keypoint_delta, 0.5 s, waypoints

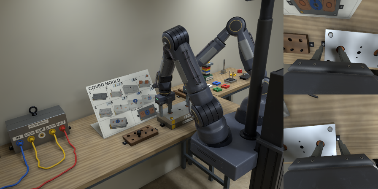R 262 660 1298, -1 100 0, 84 1 54, 52. L 90 659 1187, -1 100 0, 84 1 54, 52. Base. Camera 732, -3 41 91, 100 7 0

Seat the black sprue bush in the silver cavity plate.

R447481549479500478493500549 L439480442491499495509500507 B500500500
